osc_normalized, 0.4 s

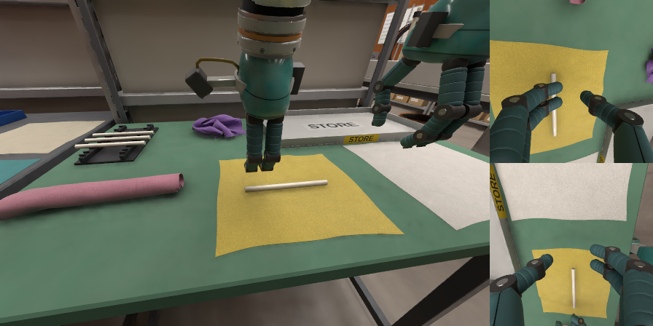R 418 -283 110, 9 0 -100, -100 -1 -9, 50, tips 0 -34 145, 12 33 147, -12 34 147. L 442 -66 69, 30 0 -95, 95 -2 30, 23, tips 0 21 145, 12 -20 147, -12 -20 147. Base. Head -9 31. Camera 197 -13 202, 84 -13 -52, -15 -99 0

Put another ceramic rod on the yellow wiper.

[0.000, 0.000, 0.000, 0.000, 0.000, 0.000, 0.20, 0.000, 0.000, 0.000, 0.000, 0.000, 0.000, 0.000, 0.000, 0.000, 0.173, 0.391, 0.043, 0.000, 0.000, 0.000, 0.63, 0.000, 0.000, 0.000, 0.000, 0.000, 0.000, 0.000, 0.000, 0.000, 0.000, 0.000, 0.000, 0.000, 0.000]
